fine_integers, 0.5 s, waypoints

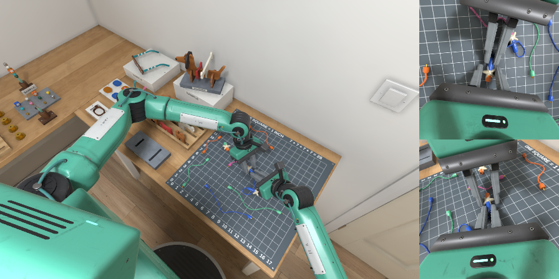R 571 -14 825, 22 79 -58, 96 -27 0, 9. L 581 18 824, -10 -39 -91, -97 25 0, 30. Base. Camera 183 -135 1637, 41 37 -83, 63 -77 -3
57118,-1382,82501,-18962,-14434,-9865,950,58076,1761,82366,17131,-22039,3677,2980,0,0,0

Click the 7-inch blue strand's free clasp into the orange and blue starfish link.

56997,-1475,82207,-18935,-14423,-9865,48,58148,1859,82132,17130,-22034,3665,40,-4,1,0
